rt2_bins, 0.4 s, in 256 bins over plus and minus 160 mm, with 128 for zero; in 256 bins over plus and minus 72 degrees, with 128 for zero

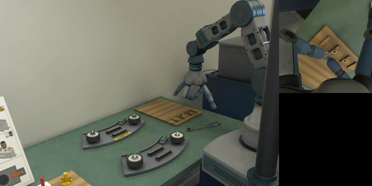R 523 -112 66, 4 0 -100, -19 98 -1, 15, tips 0 -16 128, 113 0 147, 0 17 128, -113 0 147. Camera -448 787 582, 80 -49 -34, -53 -85 -4

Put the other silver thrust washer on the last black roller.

0 95 172 173 126 101 124 255 128 128 128 122 128 131 128 128 128 133 128 131
